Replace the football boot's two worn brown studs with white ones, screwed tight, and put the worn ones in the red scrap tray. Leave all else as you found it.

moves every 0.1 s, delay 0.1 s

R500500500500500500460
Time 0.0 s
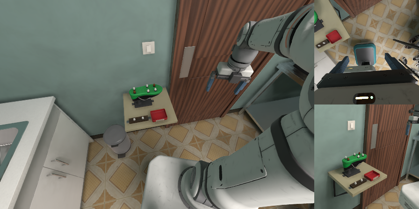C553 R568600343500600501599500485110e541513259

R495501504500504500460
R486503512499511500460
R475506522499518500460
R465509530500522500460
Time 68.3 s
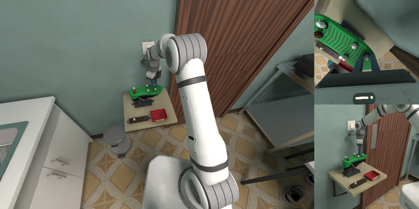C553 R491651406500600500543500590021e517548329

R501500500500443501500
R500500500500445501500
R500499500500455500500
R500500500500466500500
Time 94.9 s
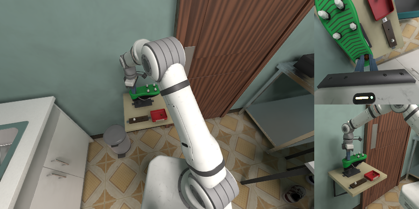C553 R458651389500600500484500401014e501547321

R500499500500497500500
R500499500500482500500
R500499500500465500500
R500499500500452500500
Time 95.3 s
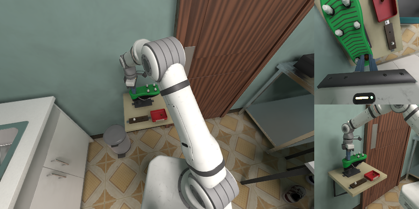C553 R458651389500600500501500400013e501547321

R500499500500446500500
R500499500500444501500
R500499500499444501500
R500499500499443500500
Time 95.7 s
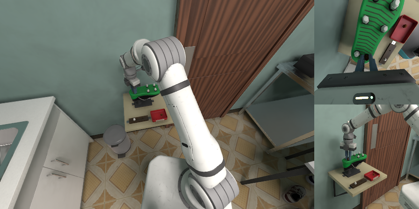C553 R458651389500600500572500430013e501547321

R500499500500443500500
R500499500500443500500
R500499500499444500500
R500499500499444500500
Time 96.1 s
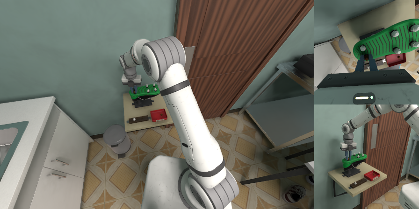C553 R458651389500600501600499507013e501547321

R500499500499443500500
R500499500499443500500
R500499500499443500500
R500499500499443500500
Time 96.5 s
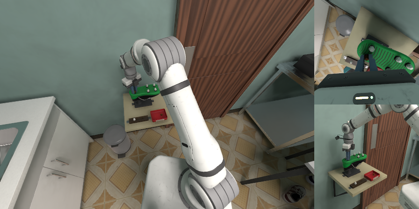C553 R458651389500600500562500578013e501547321

R500499500499443500500
R500499500499444500500
R500499500500444500500
R500499500500443500500
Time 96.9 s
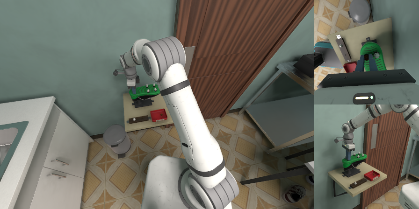C553 R458651389500600500484500599013e501547321

R500499500499443500500
R500499500499443500500
R500499500500443500500
R500499500500444500500
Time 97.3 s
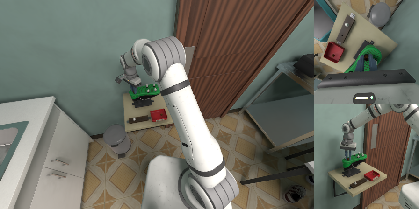C553 R458651389500600500416500554013e502547321

R500499500500445500500
R500499500500448500500
R500499500500456500510
R500499500500473500506
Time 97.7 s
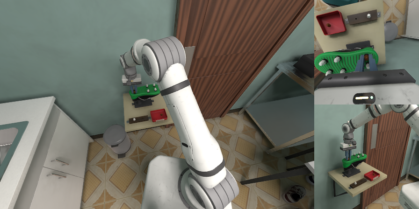C553 R458651389500600500402500479013e502547321

hold
hold
hold
hold
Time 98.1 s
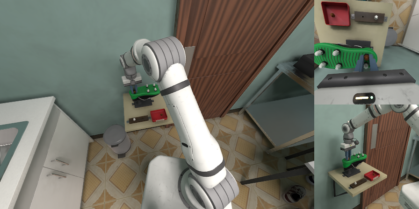C553 R458651389500600500407500464019e501547321

hold
hold
R500500500500518500500
R500500500500537499500
R500500500500549499500
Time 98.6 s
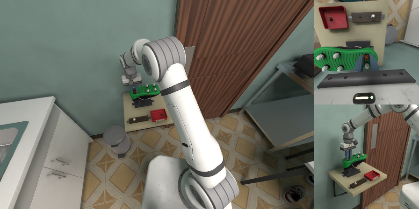C553 R458651389500600500402500482019e501547321

R500500499500554500500
R501500499501556500500
R501500500501556499500
R500500500500556500500
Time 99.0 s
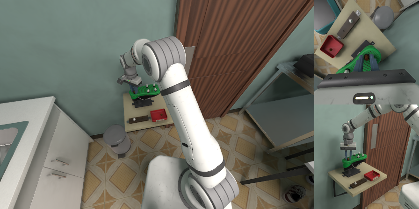C553 R458651389500600500418500557019e501547321

R500500500500557500500
R500499500500557500500
R499499500500557499500
R500500500500557499500
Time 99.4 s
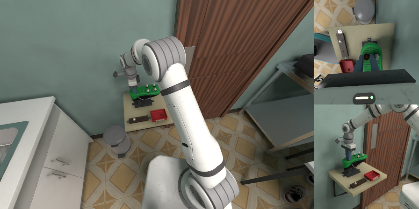C553 R458651389500600500487500599019e502547321

R500500500501556500500
R500500500501556500500
R500499500500557500500
R500500500500557500500
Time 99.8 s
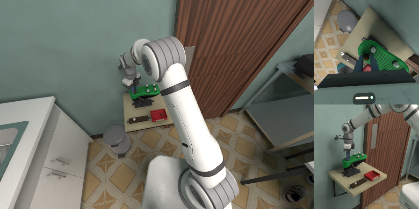C553 R458651389500600500564500577019e501547321

R500500500500557500500
R500500499500556500500
R500500500500556500500
R500499500500557499500
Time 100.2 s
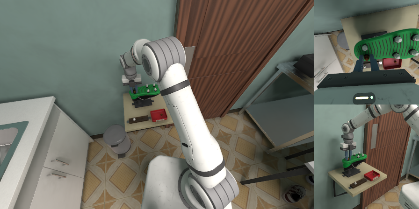C553 R458651389500600500600500504019e501547321

R500499500500557499500
R500500499501556500500
R500500500501556500500
R500499500500557500500
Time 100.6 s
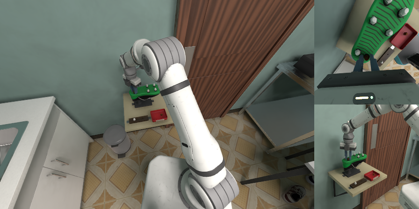C553 R458651389500600500570500429019e501547321

R500500500500556500500
R501500500500552500500
R500500500501544500500
R500500500500527500500
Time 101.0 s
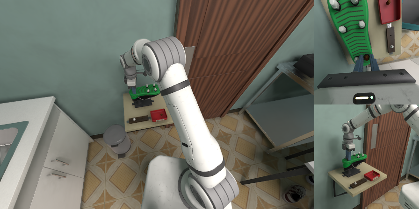C553 R458651389500600500499500400019e502547321

hold
hold
hold
R500499500500500499488
hold
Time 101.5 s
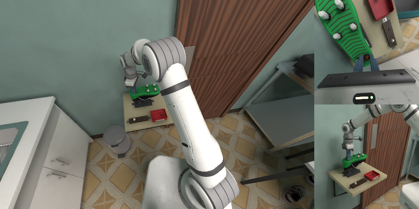C553 R458651389500600500483500401019e502547321

hold
R500500500
R500500500501497500500
R500500500500482501500
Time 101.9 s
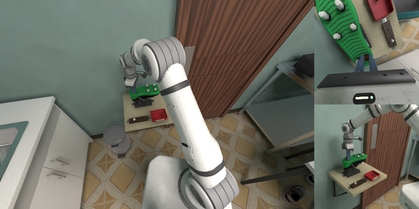C553 R458651389501600499483500401013e501547321

R500500500500464501500
R500500500500452500500
R500500500500446500500
R500500500499444501500
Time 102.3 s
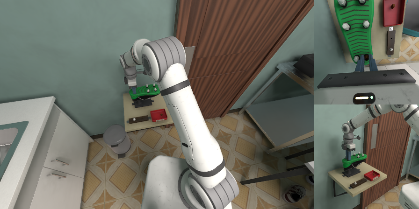C553 R458651389501600500528500404013e501547321

R500500500499444501500
R500500500500444500500
R500500500500443500500
R500500499499443500500
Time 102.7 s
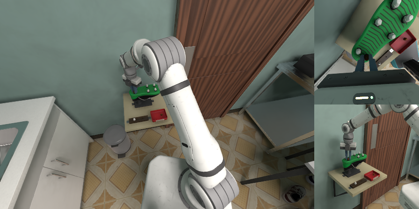C553 R458651389501600501590500456013e501547321

R500500499499443500500
R500500499499443500500
R500500499498444500500
R501500499498444500500
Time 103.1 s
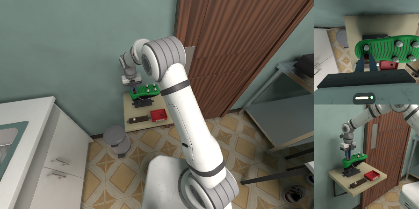C553 R458651389500600501593499537013e501546321

R501500499499443500500
R501500500499443500500
R501500500499443499500
R501500500500443499500
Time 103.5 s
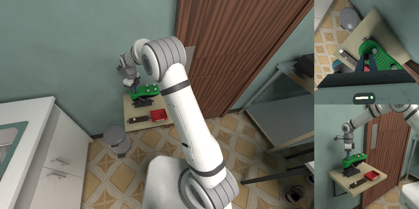C553 R458651389500600500535500594013e502547321

R501500500500444500500
R501500500499444500500
R501500500500443499500
R501500500500443499500
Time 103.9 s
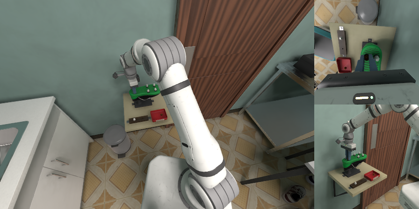C553 R458651389500600500455500589013e502547321

R501500501500443500500
R501500501500443500500
R501500501500444500500
R500500501500449500500
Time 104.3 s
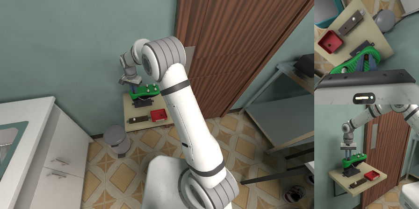C553 R458651389500600500403500526013e502547321

R500500501500456500510
R500500501500473500506
R500500501500490500500
hold
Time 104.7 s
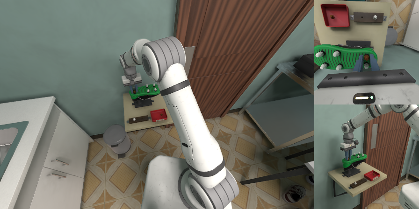C553 R458651389500600500406500465023e501547321

hold
hold
R500500499500521500500
R500500499501542500500
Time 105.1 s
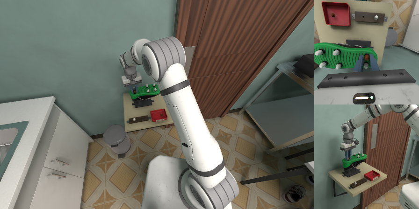C553 R458651389500600500406500467019e501547321

R500499500501553500500
R500499500500555500500
R500500500500557500500
R500500500500557499500
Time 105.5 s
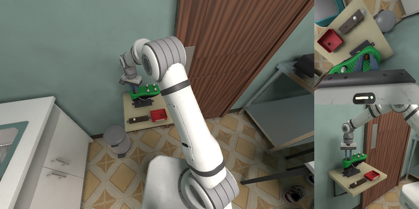C553 R458651389500600500410500543019e502547321

R500500500500557499500
R500500500500556500500
R500500500500556500500
R500499499500557500500
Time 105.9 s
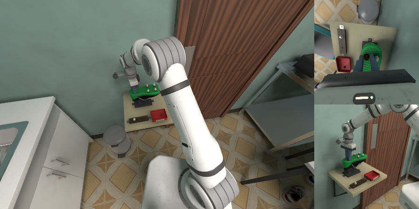C553 R458651389500600500471500596019e501547321

R500500499501557499500
R500500500501557499500
R500500500500556500500
R500500500500556500500
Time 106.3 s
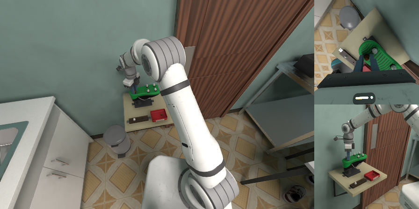C553 R458651389501600500552499586019e501547321

R500499500500557500500
R500499500500557500500
R500500500500557500500
R500500500500556500500
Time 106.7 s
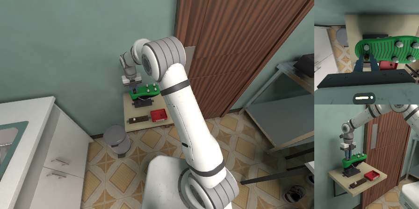C553 R458651389500600500598500519019e501547321

R500500500501556499500
R500499500501557499500
R500500499500557500500
R500500500500557500500
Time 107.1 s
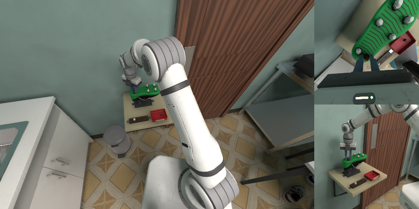C553 R458651389501600500580500440019e501547321

R500500500500557500500
R500499500501556500500
R500499500501554500500
R500500500500549500500
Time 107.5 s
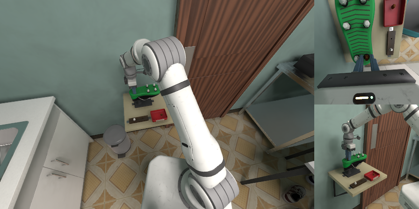C553 R458650389500600500510500401019e501547321

R500500500500530500500
R500500500500511500500
hold
hold
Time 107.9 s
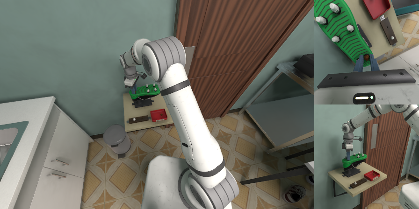C553 R458651389500600500474500404019e502547321

R500500500500500500488
hold
hold
hold
hold
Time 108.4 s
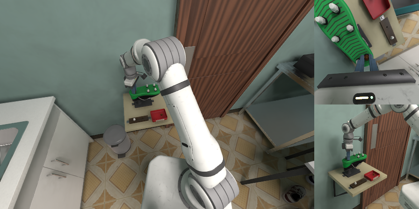C553 R458651389500600500474500404013e502547321

hold
R500500500500498500500
R500500500500488500500
R500500500500476500500
R500500500500461500500
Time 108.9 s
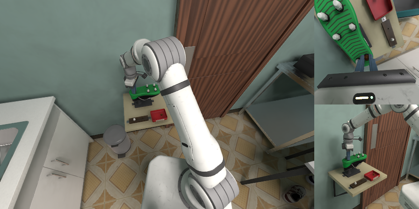C553 R458651389500600500485500401013e501547321

R500499500500450500500
R500499500500446500500
R500500500500445500500
R500499500500444500500
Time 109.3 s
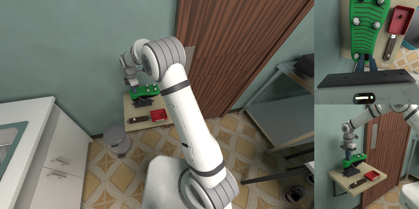C553 R458651389500600500554500416013e501547321

R500499500499444500500
R500499500499445500500
R500499500499445501500
R500499500500444501500
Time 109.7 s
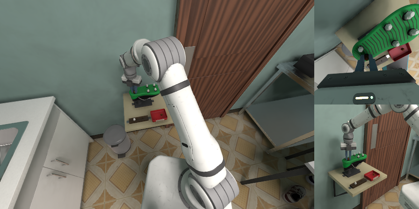C553 R458651389500600500598500482013e501547321

R500499500500444500500
R500499500499444500500
R500499500499444500500
R500500500499444500500
